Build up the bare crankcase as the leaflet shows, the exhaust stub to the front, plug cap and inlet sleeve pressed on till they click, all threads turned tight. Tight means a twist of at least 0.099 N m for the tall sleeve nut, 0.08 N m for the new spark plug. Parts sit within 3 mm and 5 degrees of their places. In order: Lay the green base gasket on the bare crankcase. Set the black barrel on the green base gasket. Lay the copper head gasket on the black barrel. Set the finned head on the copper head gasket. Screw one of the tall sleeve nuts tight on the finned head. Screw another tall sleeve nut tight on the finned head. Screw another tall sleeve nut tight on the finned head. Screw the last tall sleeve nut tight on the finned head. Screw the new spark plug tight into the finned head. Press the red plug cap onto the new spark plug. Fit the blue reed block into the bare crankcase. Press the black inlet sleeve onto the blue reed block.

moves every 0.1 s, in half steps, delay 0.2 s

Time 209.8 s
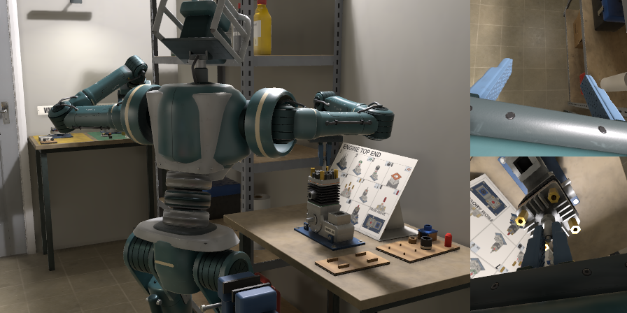C510 R576588699500600500400500495011e600543628 L408545763484574565597500523095e362544693

R500500500500500500500
hold
R500500500500508500500
R500500500500548500500
R500500500500590500500
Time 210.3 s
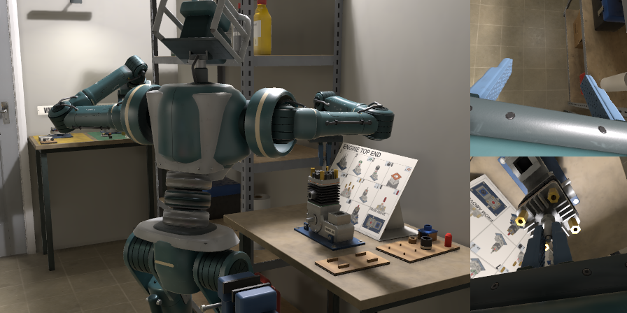C510 R576588699500600500400500496011e600543628 L408545763484574565597500523095e362544693

R500500500500612500500e500498500
R500500500501616502500
R500500500501618502500
R500500500500618500500
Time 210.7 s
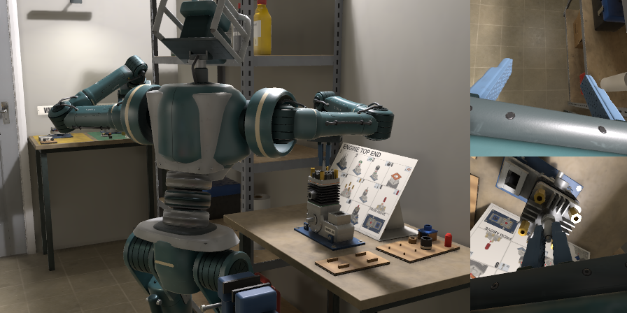C510 R576588699500600500419500558011e600543628 L408545763484574565597500523095e362544693

R500500500500616500500
R500500500503616501500
R500500500502618499500
R500500500502618499500e500498500
